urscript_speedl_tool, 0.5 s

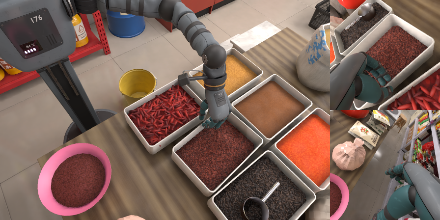R -321 382 59, 0 100 0, 59 0 -81, 96, tips 15 -12 123, 21 106 124, 4 106 125, -13 107 122, -28 104 102. L 140 606 332, -18 98 10, -47 -17 86, 8, tips 15 -34 125, 21 -59 125, 5 -56 124, -13 -52 120, -27 -59 109. Camera 695, 2 85 52, 100 -2 0

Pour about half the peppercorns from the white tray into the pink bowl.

speedl(in_tool([0.000, -0.001, 0.000, 0.00, 0.00, 0.00]), a=5) # right
rq_move(0) # right
set_thumb([0.000, 0.000, 0.000]) # right
set_index([0.000, 0.000, 0.000]) # right
set_middle([0.000, 0.000, 0.000]) # right
set_ring([0.000, 0.000, 0.000]) # right
set_little([0.000, 0.000, 0.000]) # right
speedl(in_tool([0.029, 0.128, -0.138, 0.00, 0.00, 0.00]), a=5) # left
rq_move(130) # left
set_thumb([0.001, 0.030, 0.001]) # left
set_index([0.000, -0.037, 0.000]) # left
set_middle([0.000, -0.036, 0.002]) # left
set_ring([0.001, -0.034, 0.003]) # left
set_little([-0.001, -0.031, 0.001]) # left
